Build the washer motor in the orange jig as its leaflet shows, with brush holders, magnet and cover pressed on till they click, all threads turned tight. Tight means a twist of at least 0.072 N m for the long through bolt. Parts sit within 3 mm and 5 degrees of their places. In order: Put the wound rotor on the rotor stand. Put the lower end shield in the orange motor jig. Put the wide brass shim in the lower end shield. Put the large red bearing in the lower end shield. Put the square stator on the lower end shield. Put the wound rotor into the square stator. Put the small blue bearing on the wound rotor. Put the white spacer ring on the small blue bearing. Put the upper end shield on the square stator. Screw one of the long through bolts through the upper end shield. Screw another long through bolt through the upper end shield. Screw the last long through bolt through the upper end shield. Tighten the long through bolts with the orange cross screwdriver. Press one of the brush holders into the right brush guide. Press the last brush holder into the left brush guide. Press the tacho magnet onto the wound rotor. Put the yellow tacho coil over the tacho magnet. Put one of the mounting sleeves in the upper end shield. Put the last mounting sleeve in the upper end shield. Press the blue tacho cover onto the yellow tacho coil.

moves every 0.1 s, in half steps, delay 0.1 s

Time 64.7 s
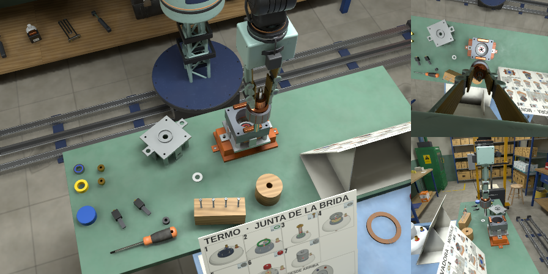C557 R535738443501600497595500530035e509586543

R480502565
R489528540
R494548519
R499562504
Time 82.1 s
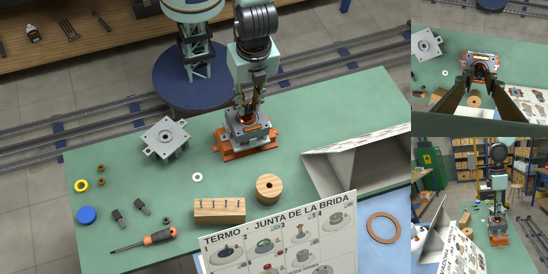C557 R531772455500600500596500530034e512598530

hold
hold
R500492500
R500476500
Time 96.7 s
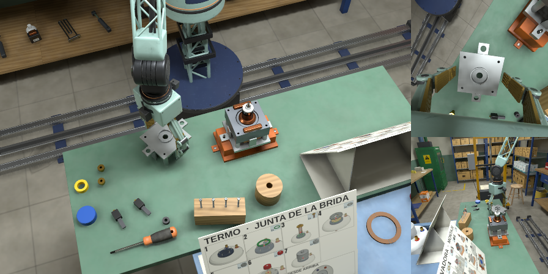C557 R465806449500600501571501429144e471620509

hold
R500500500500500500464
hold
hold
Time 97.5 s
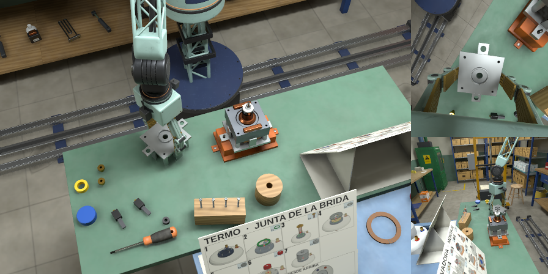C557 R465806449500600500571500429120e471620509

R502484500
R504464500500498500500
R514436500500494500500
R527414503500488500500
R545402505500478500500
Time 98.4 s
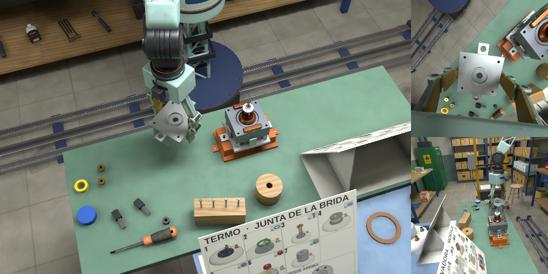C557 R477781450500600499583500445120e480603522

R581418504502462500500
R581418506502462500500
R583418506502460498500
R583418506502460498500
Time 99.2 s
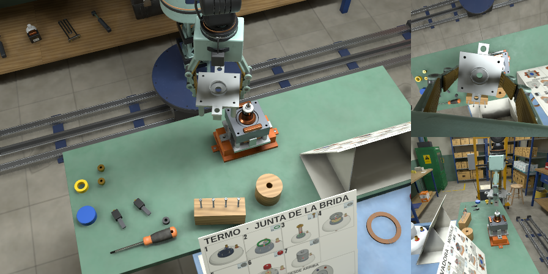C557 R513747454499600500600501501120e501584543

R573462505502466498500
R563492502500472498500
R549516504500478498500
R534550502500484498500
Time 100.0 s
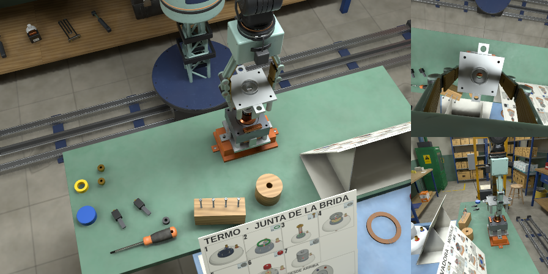C557 R531754455499600500595501530120e510589539

R498526502
R498510500
hold
hold
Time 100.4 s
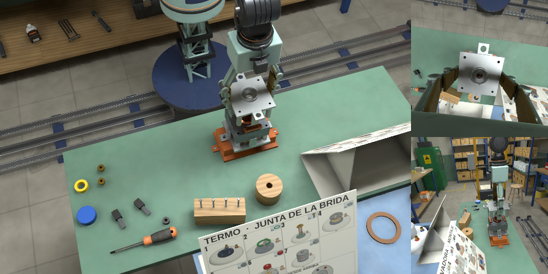C557 R531762455500600500595501530120e511593536

hold
hold
R500500500
R500504500
R500508500
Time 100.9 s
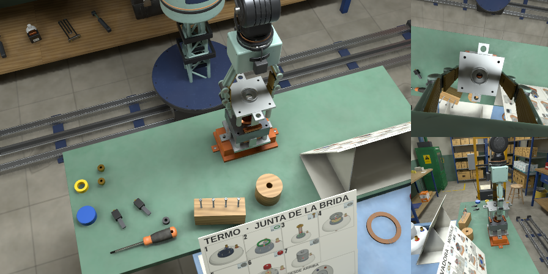C557 R531762455500600500595501530120e511593535

R500508500
R500506500
R500506500
R500506500
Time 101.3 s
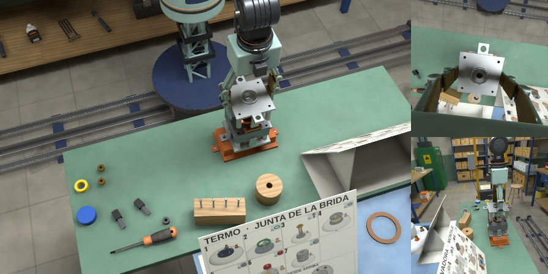C557 R531764455500600500595501530120e511594534

R500508500
R498508502
R498508502
R500506500
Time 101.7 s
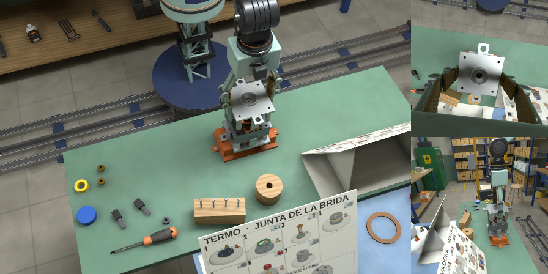C557 R531767455499600500595501530120e512595533

R500506500
R500506500
R500508500
R500508500
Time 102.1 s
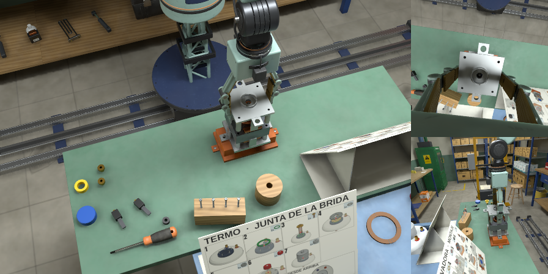C557 R531769455499600500595501530120e512596532

R500506500
R500506502
R500506502
R500508500
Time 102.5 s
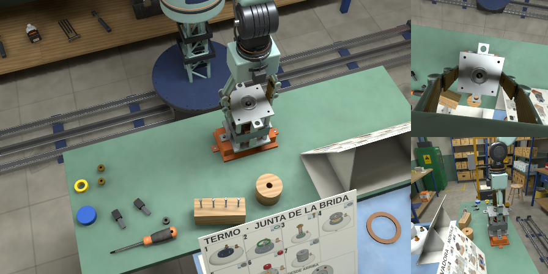C557 R531771455500600500595501530120e512598531

R500506500
R500506500
R500506500
hold
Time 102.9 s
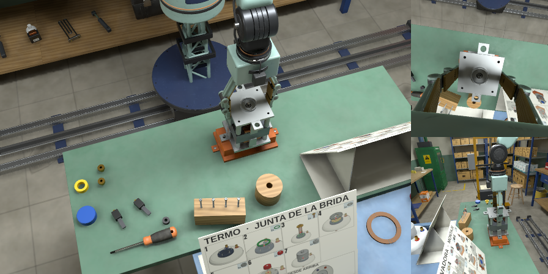C557 R531773455499600500595501530120e513599529

hold
R500496500
hold
hold
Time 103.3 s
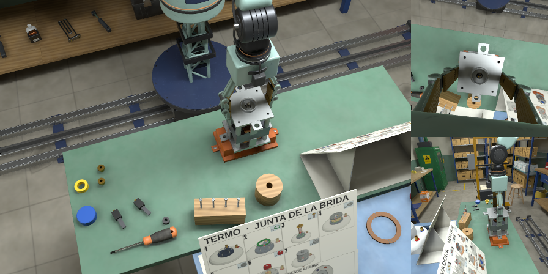C557 R531774455500600500595500530120e513599529

hold
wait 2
R500500502500498500514
hold
R500500502500500500500
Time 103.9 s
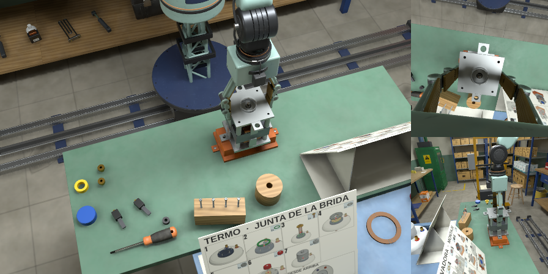C557 R531774455500600500595500531121e513599529

hold
R500500500
hold
R498494500
R500478500
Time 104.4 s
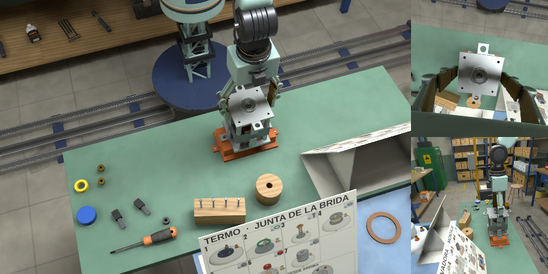C557 R531774455500600500595500531134e513599529

R500458498
R499440492500498500500
R495434474500492500500
R491438447500482500500
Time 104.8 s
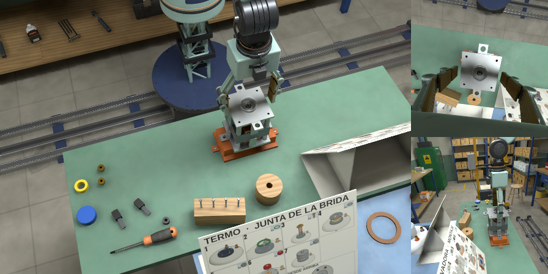C557 R531764454500600499595500532134e511594534

R490450417502472500500
R485466397502466500500
R484480387502464500500
R481490381500462500500
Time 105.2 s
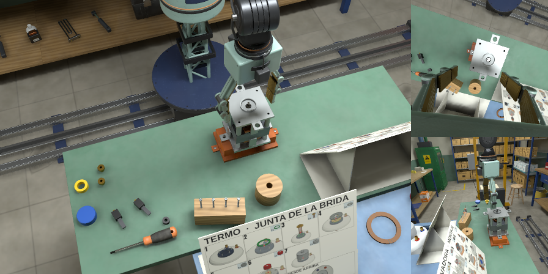C557 R529755440500600500588500547134e509597530

R483494379498460500500
R483498381496460500500
R482498383496462500500
R484498385496464500500
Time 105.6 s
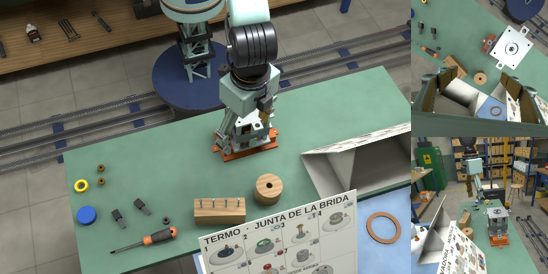C557 R525753413500600502569498572134e507617513

R485498395496466499500
R487500411494472499500
R489500429494478499500
R492500451494484501500
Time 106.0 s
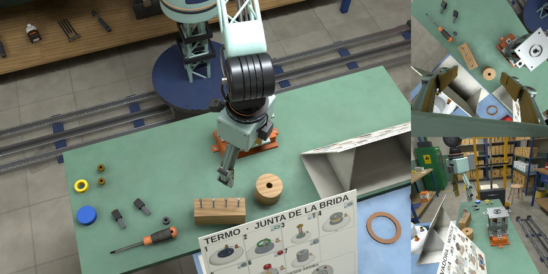C557 R523752395500600503553498585134e505630504

R496502470496490500500
R498502486496496500500
hold
hold
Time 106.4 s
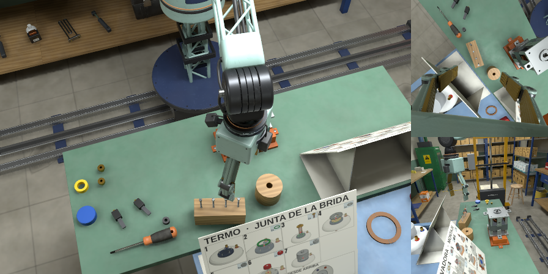C557 R522752388500600501546499589134e505637500

hold
R500504500498500500460
R500510500500500500460
R502512500500500500460
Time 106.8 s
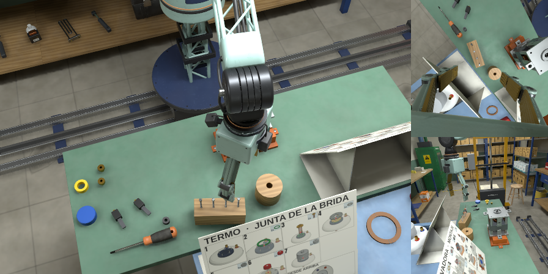C557 R522752388500600500546500589134e505636501

R502514498500500500460
R500512500500500500460
R500512500500500500460
R500512500498500500460
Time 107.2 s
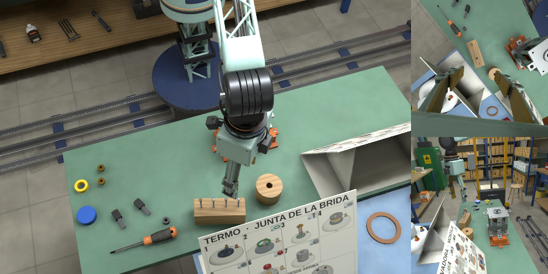C557 R522755388500600500546500589092e505638500

R500510500498500500460
R500510500500500500460
R500512498
R500514500
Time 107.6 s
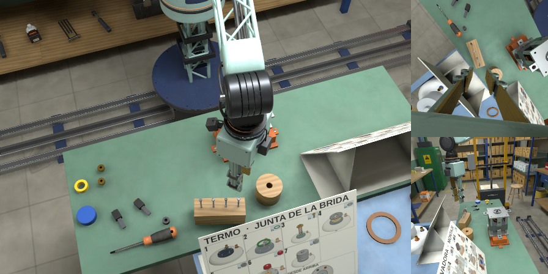C557 R522757388500600500546500589035e505638500

R500516500
R502532500
R502550498
R500562500
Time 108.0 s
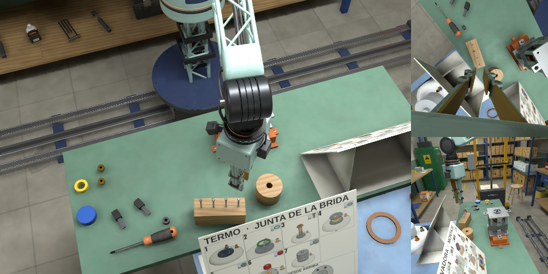C557 R522761388500600500546500589024e505640499

R500564500
R500566500
R500566502
R500564502
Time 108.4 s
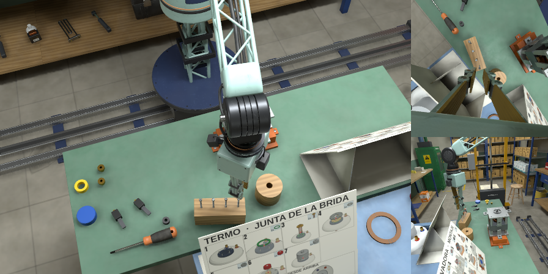C557 R522774388500600501546499589024e506646496

R500556500
R500542498
R500530500
R500512500
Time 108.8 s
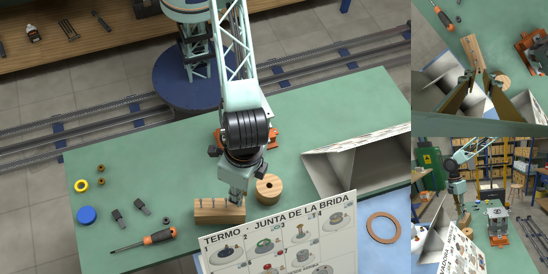C557 R522787388500600501546499589024e506653493

R500502500
hold
hold
R500500500498500500477
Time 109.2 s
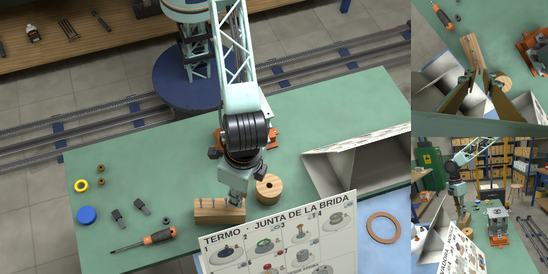C557 R522787388500600500546500589024e506652493

hold
R500500500500500500500
R500500500
hold
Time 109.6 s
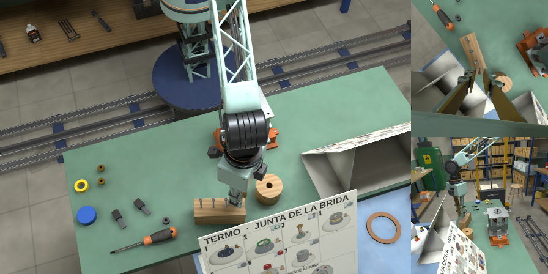C557 R522787388500600499546501589024e506652494

hold
hold
hold
R500490500
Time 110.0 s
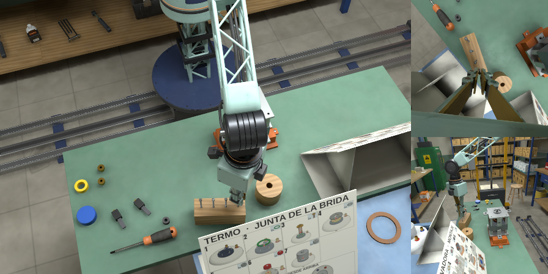C557 R522788388500600500546500589008e506652494

R500476500
R500456500
R500442500
R500436500
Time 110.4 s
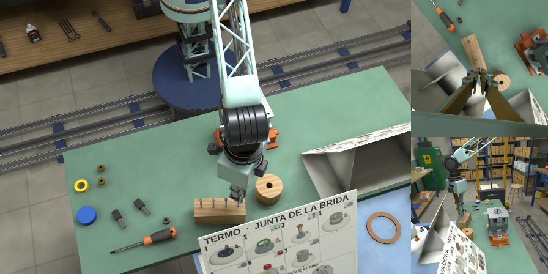C557 R522780388500600499546501589008e506647495

R500432500
R501430506
R500424514502498500500
R502418532502496500500
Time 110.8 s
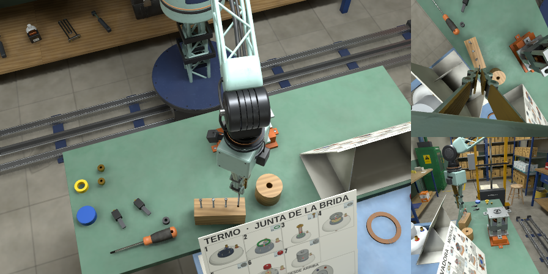C557 R522767388500600499546501589008e506642498

R503420556502492500500
R504426578502488500500
R503432592502486502500
R502440597504488501500
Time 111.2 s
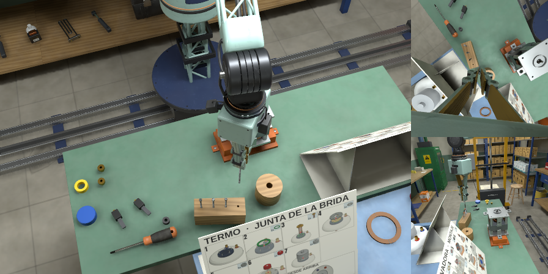C557 R522752401500600498540502592008e505624508

R504446598506488501500
R502450598506486501500
R504450600506486499500
R504456594506486499500
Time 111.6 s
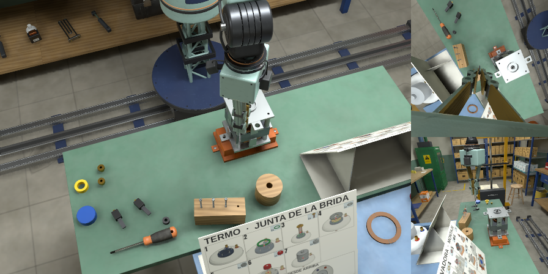C557 R523741421500600497531503595008e505603524

R505462586506488501500
R503476572506490501500
R503492554506492501500
R500510532
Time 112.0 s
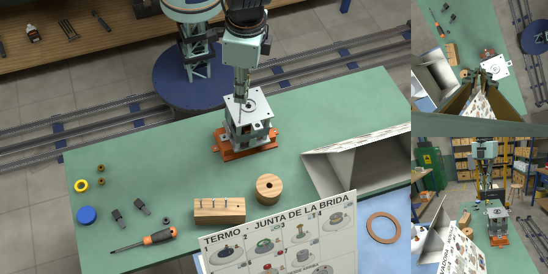C557 R523734438500600497523503597008e504589538

R500520514
R500518502
R500510498
hold
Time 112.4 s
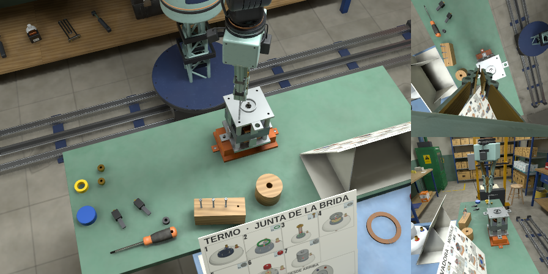C557 R524737441500600500522500598008e505589539

hold
hold
R500504500
R502508500500498500500
R502512498
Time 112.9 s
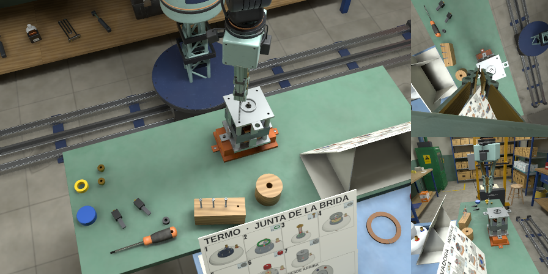C557 R523737441500600500522500598008e505589538

R500512498
R500510500
R500510500
R500508500
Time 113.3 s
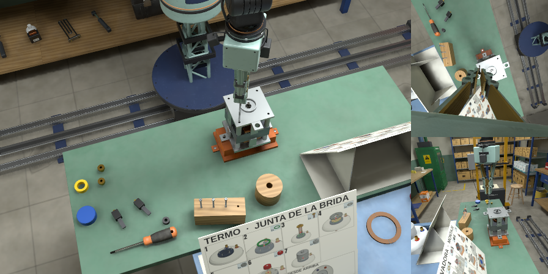C557 R524740441500600500521500598008e505590537

R500510500
R500506500
hold
hold
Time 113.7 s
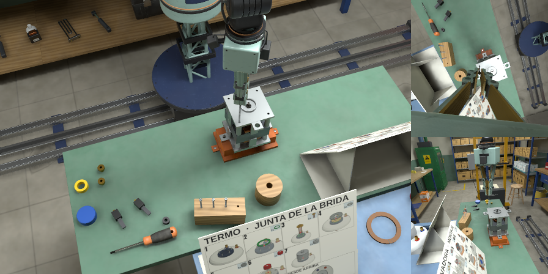C557 R524741440500600500521500598008e505591537

hold
R500514500
R500528500
R500546500
R500552500
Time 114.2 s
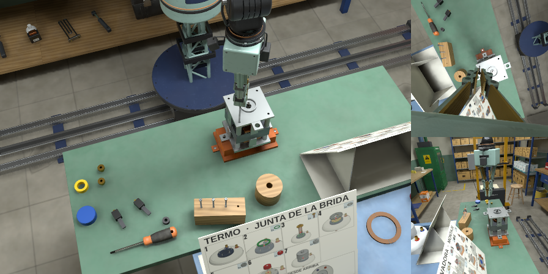C557 R524744440500600500521500598008e505592535

R500558500498500498500
R500558500
R500556500
R500554500
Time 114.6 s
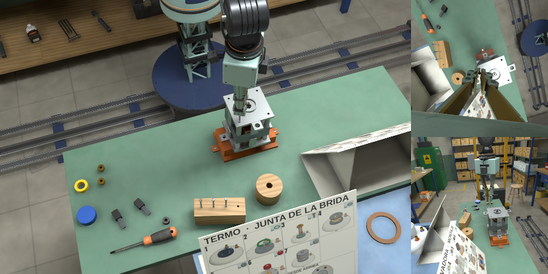C557 R524755440500600500521500598008e506596530

R500544500
R500534500
R500522500
R500514500
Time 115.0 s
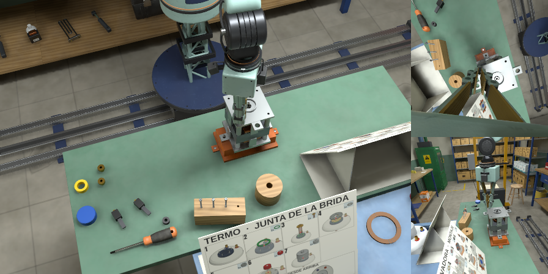C557 R524765440501600500521500598008e507601526

R500506500
hold
hold
hold
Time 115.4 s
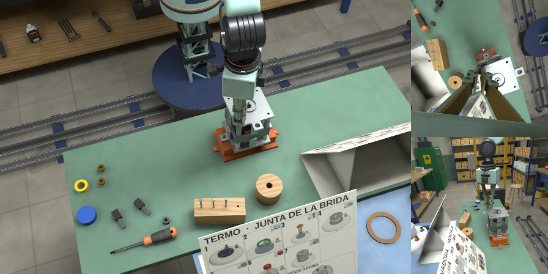C557 R524767441501600499521501598008e507602526

R500498500500506500500
R500498500500534500500
R500498500500566500500
R500498500500582500500
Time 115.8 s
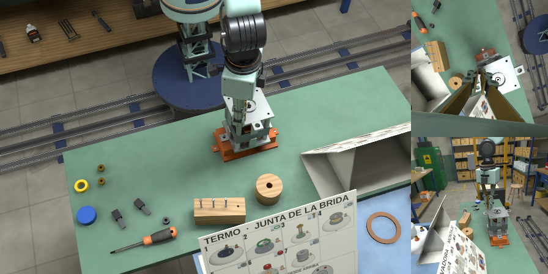C557 R524767441500600499536500593008e507602526

R500498500500584500500
R500498500500584500500
R500498500500584498500
R502498500500584498500
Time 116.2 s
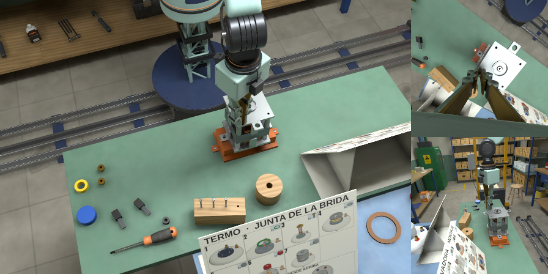C557 R524767440500600499579501562008e507602526

R502498500500584500500
R502498500500584500500
R502498500500584500500
R502498500500584498500
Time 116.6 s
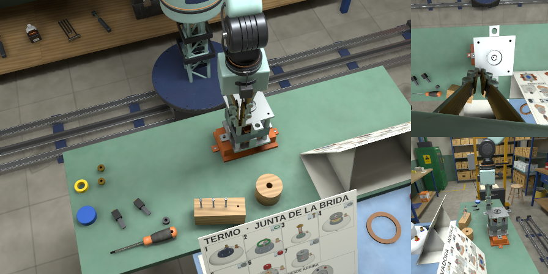C557 R523767440499600499600501506008e507602525

R502498500500584498500
R502498500500584498500
R502498500500584500500
R502498500500584500500
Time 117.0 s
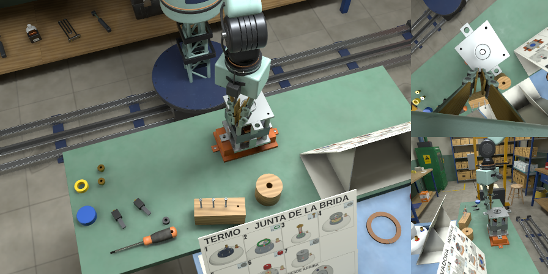C557 R523767440499600500581500441008e507602525

R502498500500584500500
R502498500500586500500
R504498500500586500500
R504498500498586500500
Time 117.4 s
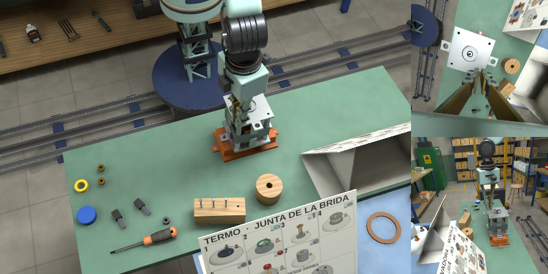C557 R523767440499600500540501408008e507602525

R504498500500584500500
R504498500500584498500
R504498500500584498500
R504498500498584500500
